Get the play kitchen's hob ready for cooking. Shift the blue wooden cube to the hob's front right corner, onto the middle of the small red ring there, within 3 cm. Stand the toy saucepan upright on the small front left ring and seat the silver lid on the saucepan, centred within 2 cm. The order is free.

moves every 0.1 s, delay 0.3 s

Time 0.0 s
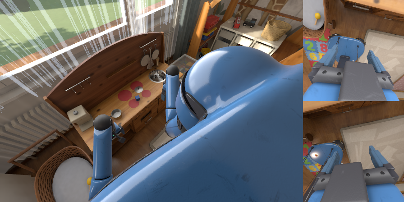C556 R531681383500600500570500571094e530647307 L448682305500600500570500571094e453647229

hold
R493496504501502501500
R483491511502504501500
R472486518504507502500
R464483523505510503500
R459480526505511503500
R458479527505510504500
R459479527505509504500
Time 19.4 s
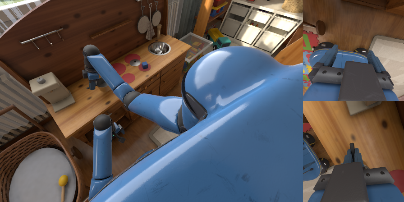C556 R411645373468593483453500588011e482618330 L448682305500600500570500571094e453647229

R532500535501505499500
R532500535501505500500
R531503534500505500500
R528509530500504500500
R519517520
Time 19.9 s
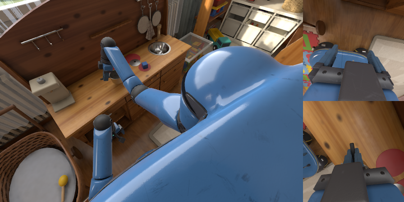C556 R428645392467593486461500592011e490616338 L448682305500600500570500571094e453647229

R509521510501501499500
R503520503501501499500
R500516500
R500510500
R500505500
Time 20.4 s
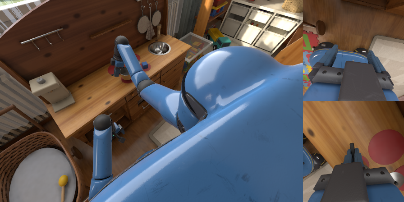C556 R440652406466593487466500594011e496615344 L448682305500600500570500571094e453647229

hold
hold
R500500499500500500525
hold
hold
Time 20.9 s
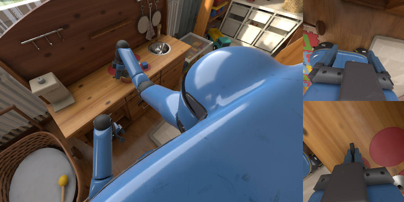C556 R440657406467593488466500594011e496616343 L448682305500600500570500571094e453647229

hold
hold
hold
hold
hold
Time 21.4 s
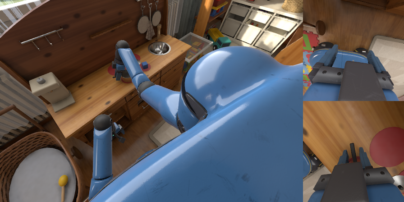C556 R440657406467593488466500594036e496616343 L448682305500600500570500571094e453647229

R500487500
R501474502500502501503
R504466509500508501500
R508466517500514502505
R511476524501520503500
R513489528501524503508
R515496530500526503500
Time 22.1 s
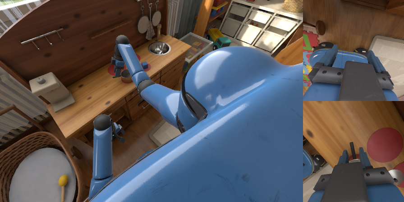C556 R441648407465593490472499596036e497614345 L448682305500600500570500571094e453647229

R515498531501526503500
R516499532502525503500
R517499533501525503504
R518500535501526503500
R519500537502526503500
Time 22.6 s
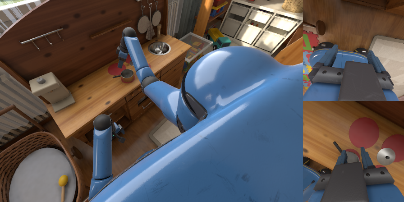C556 R448641423460591509516498599044e501613348 L448682305500600500570500571094e453647229

R522501539502525503500
R523503541501525503500
R522508540501524503500
R519514534502520503500
R511519520501512501500
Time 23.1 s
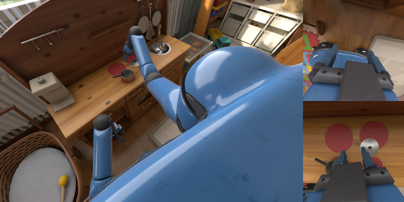C556 R458642443464588530561498579048e505609352 L448682305500600500570500571094e453647229

R504520507
R500514501
R500507499501500500500
R500502499
hold
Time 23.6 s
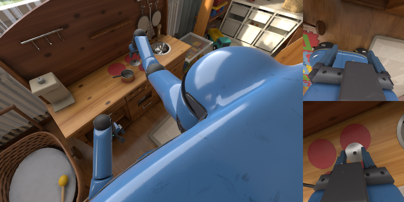C556 R466650457471587540581500558048e507601357 L448682305500600500570500571094e453647229

hold
hold
R500510500
R500519500
R500520500
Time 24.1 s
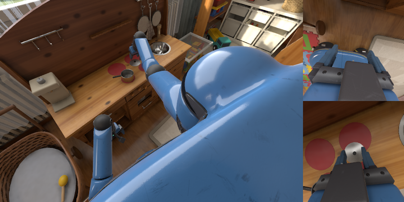C556 R466652457471587541581500558048e507602357 L448682305500600500570500571094e453647229

R500516500
R500510500
R500505500
hold
hold
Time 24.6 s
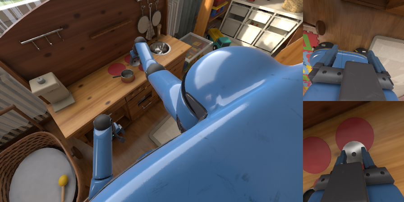C556 R466660457471587541581500558048e506601357 L448682305500600500570500571094e453647229

hold
R500500500500500500460
R500500500500500500460
R500499500500500500460
hold
R500499500500500500460
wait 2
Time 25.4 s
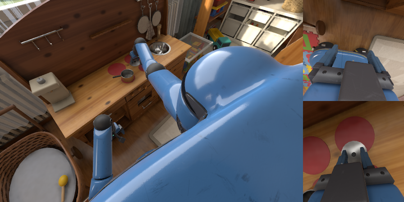C556 R466661457471587541581500558034e506600358 L448682305500600500570500571094e453647229

hold
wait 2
R500487499
R500472499
R499463496
R498462491
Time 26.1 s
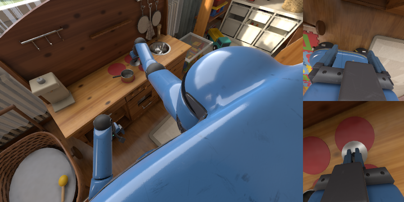C556 R466661457471587541581500558012e506600358 L448682305500600500570500571094e453647229

R494475476
R491489462
R492497462
R494499471
R496501482
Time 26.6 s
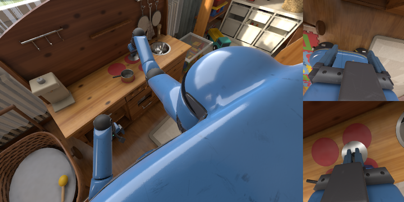C556 R465644452471587541581500558012e506608353 L448682305500600500570500571094e453647229

R497501490
hold
hold
hold
R497500488
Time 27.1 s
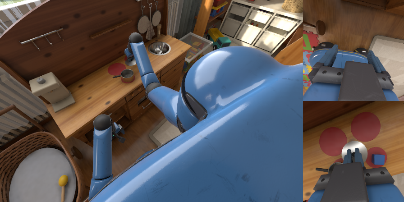C556 R462644438471587541581500558012e506620344 L448682305500600500570500571094e453647229

R495500474
R492500463
R491500458
R491502459
R492504465
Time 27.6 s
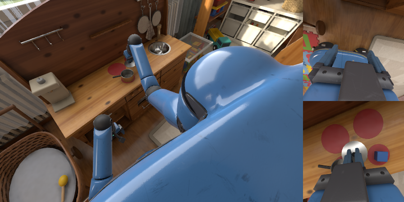C556 R461644433471587541581500558012e506623340 L448682305500600500570500571094e453647229

R495508478
R498512492
R499510498
R500505499
hold
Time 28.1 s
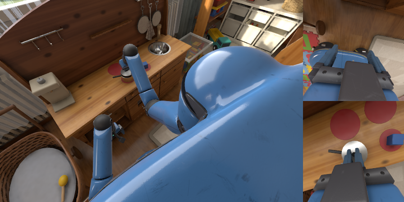C556 R457646414471587541581500558012e506633327 L448682305500600500570500571094e453647229

R500500500
hold
hold
R500500500500500500522
hold
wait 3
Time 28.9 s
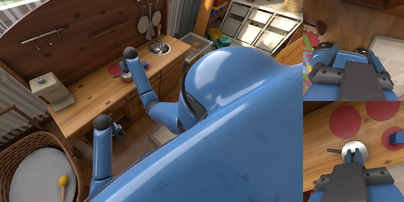C556 R457648413471587541581500558012e506634326 L448682305500600500570500571094e453647229

hold
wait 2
R500489500500500500512
R501478498500500500534
R504468493
R507464487500500500540
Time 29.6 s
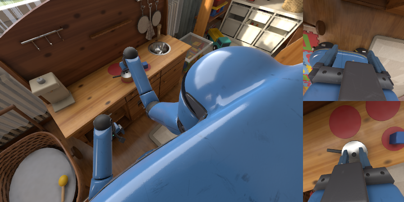C556 R456649413471587541581500558034e506634326 L448682305500600500570500571094e453647229

R511467481500500500529
R512473478500500500521
R510481481
R507488487
R504494492
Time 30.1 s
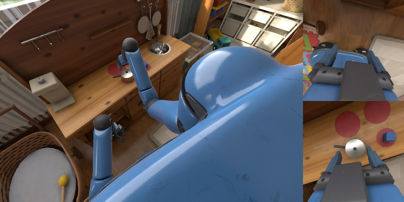C556 R460633408471586541581500558085e505632329 L448682305500600500570500571094e453647229

R502497496
R501498498
hold
hold
hold
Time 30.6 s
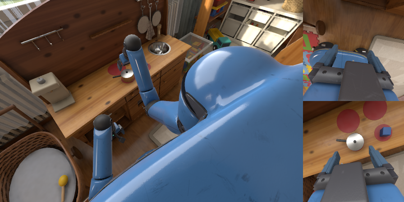C556 R463626401471586541581500558092e505633328 L448682305500600500570500571094e453647229

hold
hold
hold
hold
R500500500
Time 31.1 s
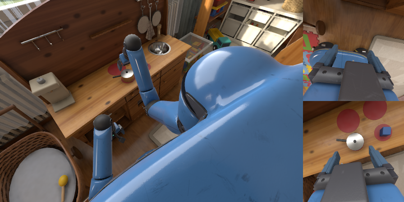C556 R463626401471586541581500558092e505633328 L448682305500600500570500571094e453647229

hold
hold
hold
hold
hold
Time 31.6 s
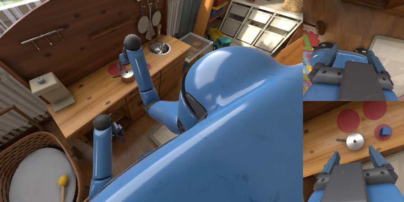C556 R463626401471586541581500558092e505633328 L448682305500600500570500571094e453647229

done
